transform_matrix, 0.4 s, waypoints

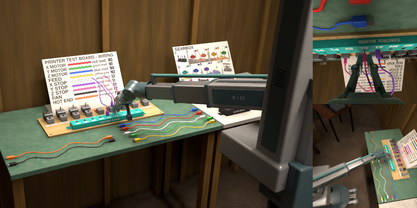R 852 301 873, 71 3 -71, -2 100 3, 11. Base. Camera -798 1046 1691, 79 -47 -40, -49 -87 4
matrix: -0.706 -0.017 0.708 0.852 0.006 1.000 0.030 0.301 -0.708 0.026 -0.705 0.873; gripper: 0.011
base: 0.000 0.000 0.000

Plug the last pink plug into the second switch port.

matrix: -0.713 -0.020 0.701 0.852 0.001 1.000 0.029 0.302 -0.701 0.022 -0.713 0.855; gripper: 0.000
